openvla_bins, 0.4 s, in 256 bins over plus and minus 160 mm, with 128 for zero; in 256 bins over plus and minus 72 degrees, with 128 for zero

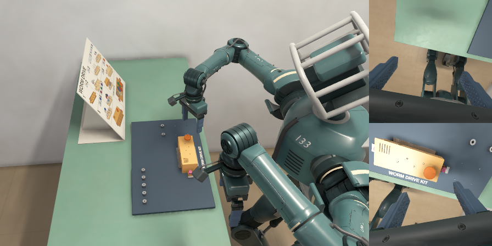R 29 1 1368, -3 75 66, -60 -54 59, 78. L 109 192 876, -2 75 66, -11 -66 74, 110. Base. Camera 1047, 2 -75 -66

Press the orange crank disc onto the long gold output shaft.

153 100 123 128 127 128 239 128 128 128 128 128 128 255 128 128 128
